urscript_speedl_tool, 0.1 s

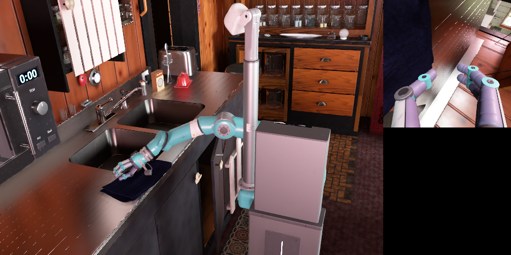R -353 851 1300, -82 45 -36, -22 -82 -53, 31, tips 0 -23 123, 10 22 123, -10 22 123. Camera 1839, -3 45 89, 100 7 0

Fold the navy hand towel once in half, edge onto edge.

speedl(in_tool([-0.017, 0.047, -0.027, 0.00, 0.00, 0.00]), a=5)
rq_move(166)
set_thumb([0.000, -0.038, 0.008])
set_index([0.000, 0.046, 0.008])
set_middle([0.000, 0.046, 0.001])
